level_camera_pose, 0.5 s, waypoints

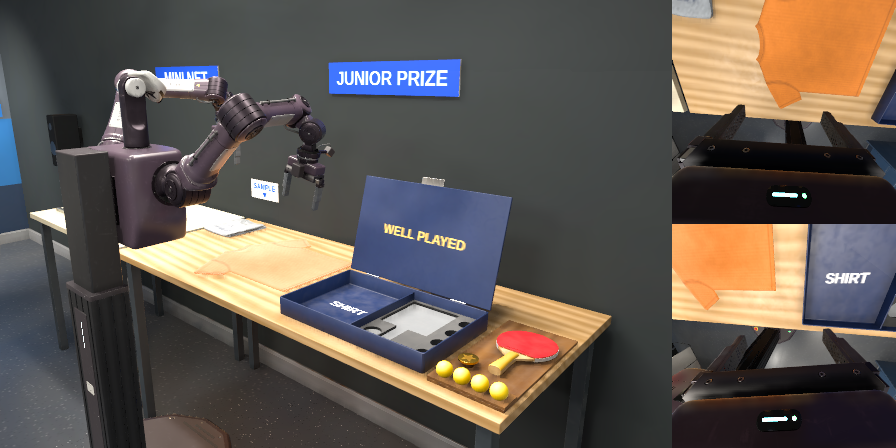R -110 363 1601, -20 97 12, 75 23 -61, 110. L -402 302 2001, 0 100 0, 73 0 -68, 110. Base. Camera 1500, 0 27 96, 100 1 0
R472591650480597512575523439110 L399576750500600500573500432110 B500500500

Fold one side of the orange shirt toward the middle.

R462600640456586528576552460110
